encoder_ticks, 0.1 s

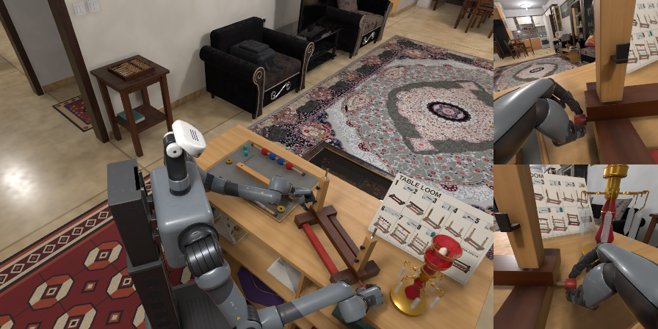R joints 13 27 4 88 49 -49 18, 664 -330 29, 27 56 -79, 96 -26 14, 6, tips 17 31 123, 25 63 125, 6 44 66, -13 42 59. L joints 17 27 -34 97 4 -47 74, 652 112 29, 29 -45 -85, -94 -30 -16, 5, tips 17 -31 123, 25 -62 125, 6 -44 66, -13 -42 59. Torso joints 570. Base. Camera 3 -766 1223, 25 70 -66, 95 -32 2
2195,2350,2095,3046,2611,1487,2251,6,17,31,123,25,63,125,6,44,66,-13,42,59,2244,2360,1665,3148,2091,1514,2893,5,17,-31,123,25,-62,125,6,-44,66,-13,-42,59,570,0,0,2048

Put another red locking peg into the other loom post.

2194,2344,2091,3050,2601,1488,2258,0,18,36,122,24,58,124,6,44,66,-14,42,59,2246,2357,1664,3145,2089,1515,2894,0,18,-37,122,24,-56,124,6,-44,65,-14,-42,59,570,0,0,2048
